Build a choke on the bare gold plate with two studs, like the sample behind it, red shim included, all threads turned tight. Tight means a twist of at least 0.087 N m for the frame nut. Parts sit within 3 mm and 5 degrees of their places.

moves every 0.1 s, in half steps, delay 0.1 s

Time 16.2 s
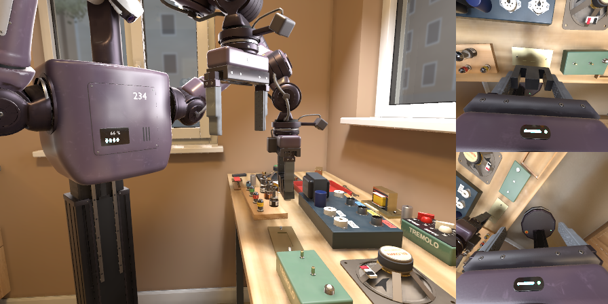C509 R505508359500600500433500426110e420425359 L535546403500600500498500400076e522448472

hold
hold
hold
hold
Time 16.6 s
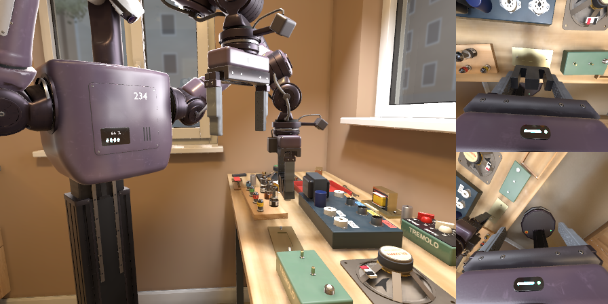C509 R505508358500600500432500426110e419425359 L535546403500600500498500400076e522448472

L496500501
L498520500500500502500
L498548499500500506500
L498578499501500510500
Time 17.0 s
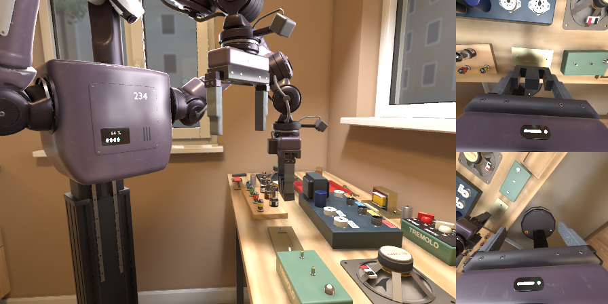C509 R505508359500600500432500426110e419425359 L535550403499600500498500400076e524450470

L498596499501500512500
L496586501501500510500
L496560501500500506500
L496534501
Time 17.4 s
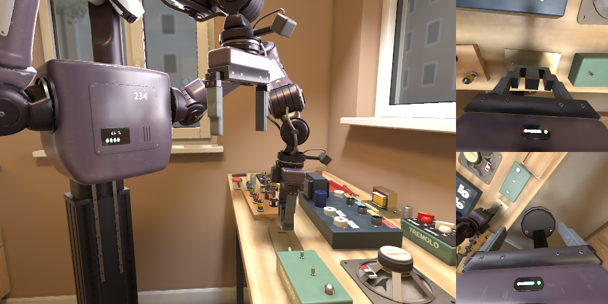C509 R505509359500600500432500426110e419425359 L535570403490600501498501400076e530458463

L496514501
L496502499
hold
hold
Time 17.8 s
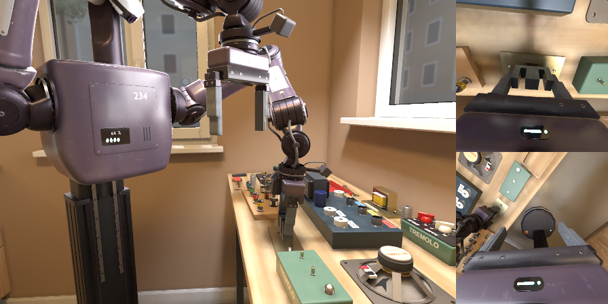C509 R505508359500600500432500426110e419425359 L535574403490599500498500400076e531459462

L498494500
hold
hold
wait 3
L498506500
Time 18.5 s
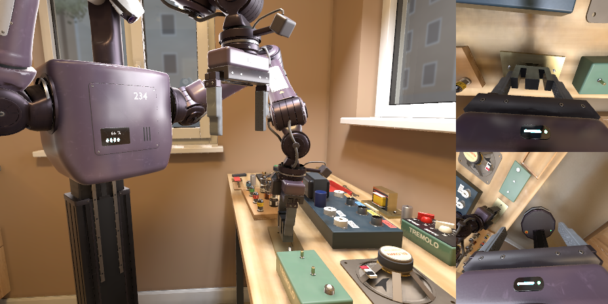C509 R505508359500600500432500426110e419425359 L535574403490599501498500400076e531459462

L499516502499500502500
L499514502
L498506500
hold
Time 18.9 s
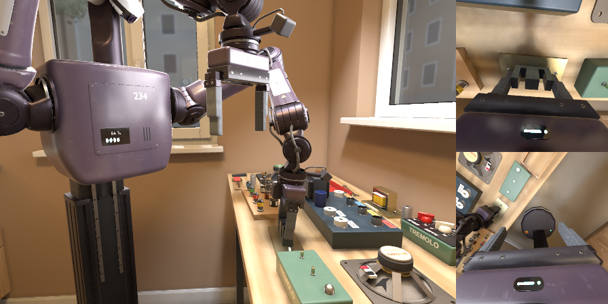C509 R505508359500600500432500426110e419425359 L535577403488599500498500400076e532461461

L496496501
hold
L498496500
hold
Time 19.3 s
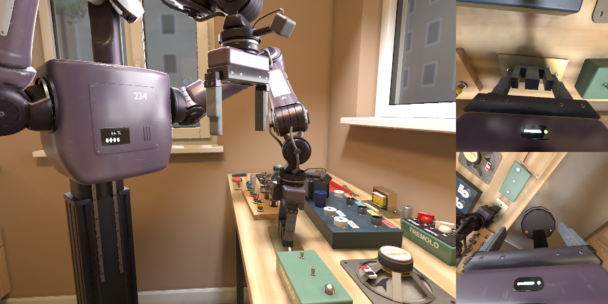C509 R505508359500600500432500426110e419425359 L535578403489599500498500400076e532461461

hold
L498500500500500500511
hold
hold
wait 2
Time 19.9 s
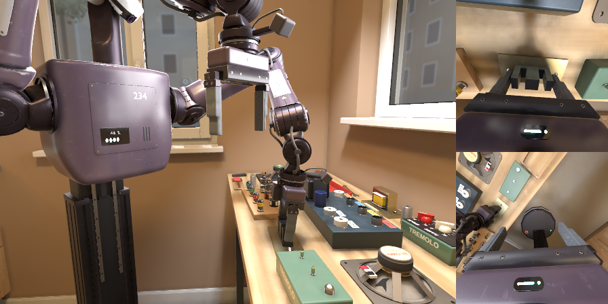C509 R505508359500600500432500426110e420425359 L535578403488599500498500400087e532461461

L496498499
L498484499
R496498499 L500462500
L503442512500494500500
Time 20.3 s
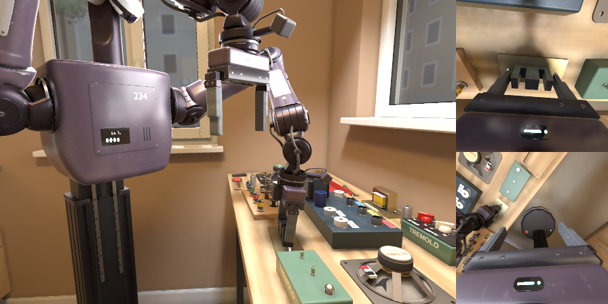C509 R505508359500600500432500426110e419425359 L536576403489599500498500400087e531460463

L506430530502486500500
L513432557504476499500
L516442587504466499500e470512601
L518454603504460499500
